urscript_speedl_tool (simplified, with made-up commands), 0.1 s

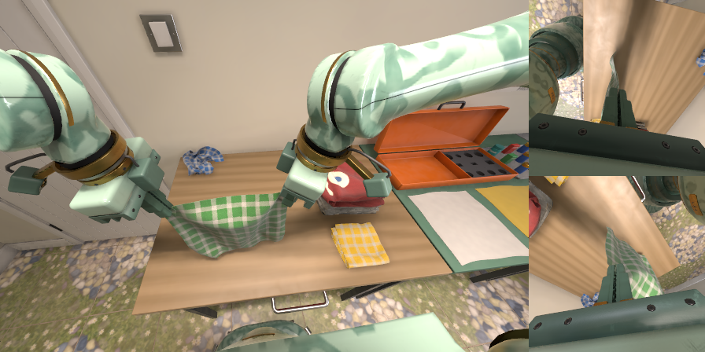R 48 281 196, -20 98 8, -38 0 -92, 2. L -181 276 169, 13 99 9, -6 -8 100, 2. Base. Head -8 48. Camera 1346, 0 74 67, 100 0 0

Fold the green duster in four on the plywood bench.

right: speedl(in_tool([-0.015, -0.047, 0.048, 0.00, 0.00, 0.00]), a=5)
right: rq_move(254)
left: speedl(in_tool([0.016, 0.045, 0.045, 0.00, 0.00, 0.00]), a=5)
left: rq_move(255)
set_base([0.000, 0.000, 0.00])
set_head([0.00, 0.00])
